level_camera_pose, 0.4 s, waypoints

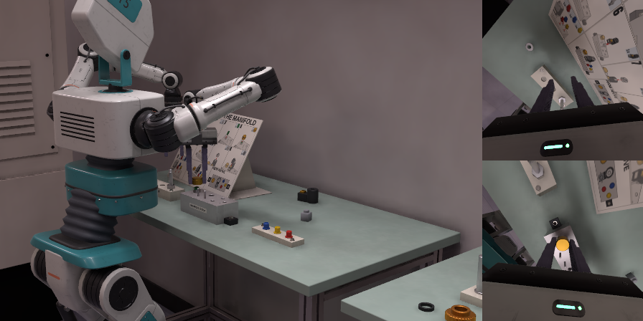R -141 540 2120, 1 100 0, 99 -1 12, 33. L -240 505 2376, 0 100 0, 99 0 16, 44. Base. Camera 1462, 0 22 98, 100 0 0
R465635780501600500599499512033 L440626844500600500599500516044 B500500500

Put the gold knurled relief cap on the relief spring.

R464637780500600500599500512000
